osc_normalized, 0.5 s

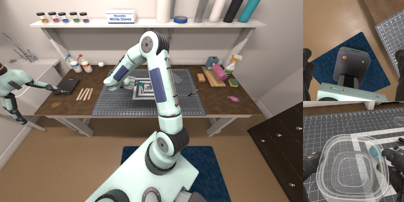R 654 -404 901, 43 -66 -61, -85 -53 -3, 105, tips 0 -67 177, 15 63 178, -15 58 178. L 590 113 1119, 0 0 -100, 31 -95 0, 152, tips 0 92 177, 15 -91 178, -15 -91 178. Camera 24 -53 1506, 43 -43 -79, -71 -70 0

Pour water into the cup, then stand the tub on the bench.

[-0.055, -0.108, 0.048, 0.088, -0.037, -0.462, -0.19, 0.000, 0.000, 0.000, 0.000, 0.000, 0.000, 0.000, 0.000, 0.000, 0.000, 0.000, 0.000, 0.000, 0.000, 0.000, -1.00, 0.000, 0.000, 0.000, 0.000, 0.000, 0.000, 0.000, 0.000, 0.000]
